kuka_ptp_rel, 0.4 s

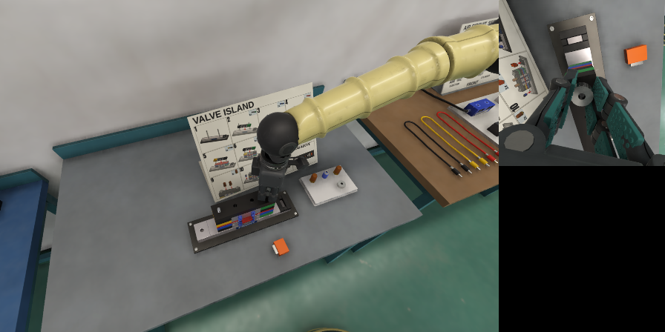R joints 117 61 55 119 -84 -74 -150, 638 -312 990, 1 0 -100, -39 92 0, 23. Torso joints 686. Base. Camera 527 -21 1544, 30 -49 -82, -85 -53 2

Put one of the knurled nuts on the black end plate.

PTP_REL {A1 1.15, A2 -0.59, A3 -1.52, A4 0.07, A5 0.11, A6 0.85, A7 44.33}
GRIP(0.0)
